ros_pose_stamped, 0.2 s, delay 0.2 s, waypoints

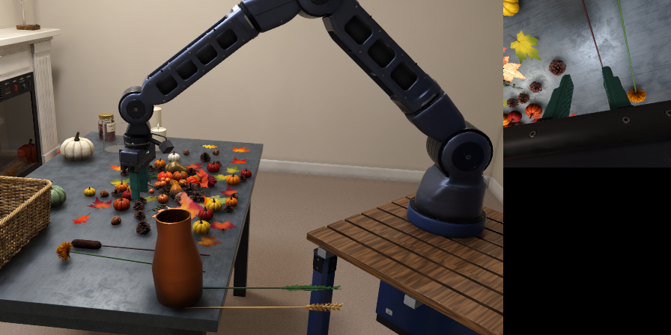R 615 584 166, 0 0 -100, -63 78 0, 40. Camera -481 1147 676, 72 -61 -34, -63 -77 5
pose: {position: {x: 0.6147, y: 0.5845, z: 0.1663}, orientation: {x: 0.333, y: -0.943, z: 0.000, w: 0.002}}
gripper: {position: 0.0400}

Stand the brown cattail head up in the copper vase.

pose: {position: {x: 0.6425, y: 0.6424, z: 0.1048}, orientation: {x: 0.380, y: -0.925, z: 0.001, w: -0.002}}
